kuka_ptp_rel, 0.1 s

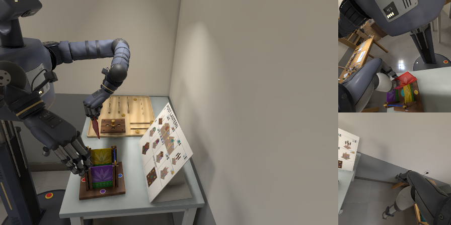R joints 95 95 -63 126 82 -90 45, 400 -420 417, 0 0 -100, 97 -26 0, 96, tips 15 -12 123, 21 106 124, 4 106 125, -13 107 122, -28 104 102. L joints 97 22 -95 106 130 -69 -68, 341 -24 287, 0 0 -100, 81 58 0, 0, tips 16 -39 125, 17 -54 126, 7 -44 68, -10 -42 61, -21 -40 55. Torso joints 765. Base. Camera 614 -836 817, 5 87 -50, 99 1 11

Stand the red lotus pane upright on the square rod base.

R: PTP_REL {A1 -0.16, A2 0.16, A3 -0.19, A4 0.24, A5 -0.15, A6 0.30, A7 0.14}
L: PTP_REL {A1 -0.81, A2 -4.49, A3 0.29, A4 -3.92, A5 0.20, A6 -1.45, A7 -2.90}
SET_torso({t1 2.0})
